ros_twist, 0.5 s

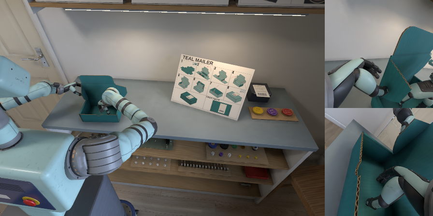R 513 6 14, 0 1 -100, 53 85 1, 51, tips 12 7 104, 18 69 105, 4 73 105. L 555 121 125, -3 -82 -57, -100 3 0, 35, tips 11 -18 104, 18 -69 106, 3 -61 106. Base. Camera -208 -455 820, 70 10 -71, 13 -99 -1

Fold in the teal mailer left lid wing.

right_twist: {linear: {x: 0.000, y: 0.000, z: 0.000}, angular: {x: 0.00, y: 0.00, z: 0.00}}
right_gripper: {position: 0.054}
right_thumb: {thumb_x: 0.000, thumb_y: 0.000, thumb_z: 0.000}
right_index: {index_x: 0.000, index_y: 0.000, index_z: 0.000}
right_middle: {middle_x: 0.000, middle_y: 0.000, middle_z: 0.000}
left_twist: {linear: {x: 0.012, y: -0.040, z: -0.001}, angular: {x: 0.00, y: 0.00, z: 0.00}}
left_gripper: {position: 0.027}
left_thumb: {thumb_x: 0.001, thumb_y: 0.004, thumb_z: 0.000}
left_index: {index_x: 0.000, index_y: 0.015, index_z: 0.000}
left_middle: {middle_x: 0.000, middle_y: 0.014, middle_z: 0.000}
cmd_vel: {linear: {x: 0.000, y: 0.000}, angular: {z: 0.000}}
